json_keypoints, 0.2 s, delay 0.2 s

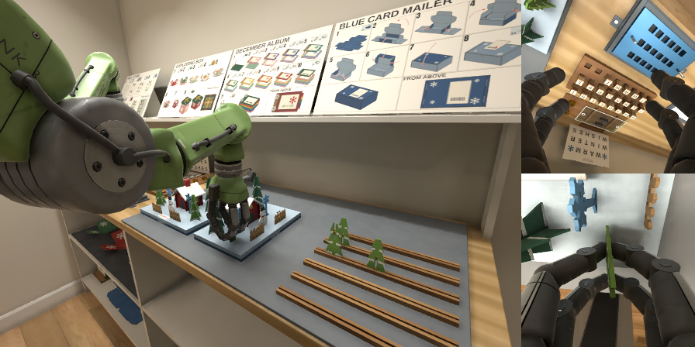R 385 -52 60, -1 12 -99, 3 -99 -12, 0, tips 19 -6 145, 18 6 146, -18 5 145, -18 -4 145. L 412 466 235, 17 13 -98, -53 85 2, 85, tips 18 50 147, 18 -51 146, -18 -51 146, -18 51 146. Base. Camera 36 -446 348, 75 61 -27, 62 -78 -5
{"right": {"points": [386.2, -66.3, 178.9, 385.1, -42.4, 60.9, 385.7, -62.2, 58.5], "thumb": [19.1, -5.6, 145.4], "index": [18.4, 6.2, 146.1], "middle": [-18.4, 5.1, 144.7], "ring": [-18.4, -4.0, 144.9]}, "left": {"points": [392.0, 450.0, 352.3, 384.1, 510.2, 236.2, 439.6, 421.1, 233.8], "thumb": [18.2, 50.3, 146.8], "index": [18.4, -50.8, 146.4], "middle": [-18.4, -50.8, 146.4], "ring": [-18.4, 50.7, 146.4]}, "base": [0.0, 0.0, 0.000]}

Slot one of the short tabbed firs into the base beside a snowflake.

{"right": {"points": [385.6, -71.6, 177.0, 384.3, -47.8, 59.0, 385.0, -67.6, 56.6], "thumb": [18.8, 24.9, 124.3], "index": [18.4, -36.6, 111.3], "middle": [-18.4, -35.2, 112.6], "ring": [-18.4, 36.2, 111.9]}, "left": {"points": [392.2, 450.0, 352.2, 384.4, 510.0, 236.2, 439.7, 421.3, 233.7], "thumb": [18.0, 49.5, 146.5], "index": [18.4, -50.7, 146.1], "middle": [-18.4, -50.7, 146.1], "ring": [-18.4, 50.7, 146.1]}}
